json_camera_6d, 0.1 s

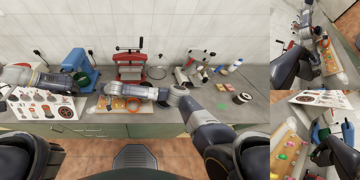R -209 24 651, 0 15 99, -99 -14 2, 0, tips 15 39 124, 17 52 126, 6 43 67, -10 41 60, -22 40 54. L -289 18 425, -5 39 92, -98 16 -12, 12, tips 15 -28 124, 15 -66 125, 7 -43 74, -10 -40 66, -21 -39 59. Base. Head 0 53. Camera 641, 0 -61 -80
{"right": {"position": [-0.209, 0.024, 0.651], "rotation": [-0.138, 0.979, -0.150, -0.990, -0.136, 0.020], "gripper": 0.000, "thumb": [0.015, 0.039, 0.124], "index": [0.017, 0.052, 0.126], "middle": [0.006, 0.043, 0.067], "ring": [-0.010, 0.041, 0.060], "little": [-0.022, 0.040, 0.054]}, "left": {"position": [-0.289, 0.018, 0.425], "rotation": [0.194, 0.905, -0.379, -0.980, 0.160, -0.120], "gripper": 0.012, "thumb": [0.015, -0.028, 0.124], "index": [0.015, -0.066, 0.125], "middle": [0.007, -0.043, 0.074], "ring": [-0.010, -0.040, 0.066], "little": [-0.021, -0.039, 0.059]}, "base": [0.000, 0.000, 0.000], "head": [0.000, 0.918]}

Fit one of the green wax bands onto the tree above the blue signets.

{"right": {"position": [-0.178, 0.006, 0.637], "rotation": [-0.137, 0.970, -0.202, -0.991, -0.134, 0.028], "gripper": 0.000, "thumb": [0.016, 0.046, 0.122], "index": [0.017, 0.045, 0.124], "middle": [0.006, 0.043, 0.067], "ring": [-0.010, 0.041, 0.060], "little": [-0.021, 0.040, 0.054]}, "left": {"position": [-0.289, 0.018, 0.425], "rotation": [0.194, 0.905, -0.379, -0.980, 0.160, -0.120], "gripper": 0.013, "thumb": [0.015, -0.028, 0.124], "index": [0.015, -0.066, 0.125], "middle": [0.007, -0.043, 0.074], "ring": [-0.010, -0.040, 0.066], "little": [-0.021, -0.039, 0.059]}, "base": [0.000, 0.000, 0.000], "head": [-0.001, 0.917]}
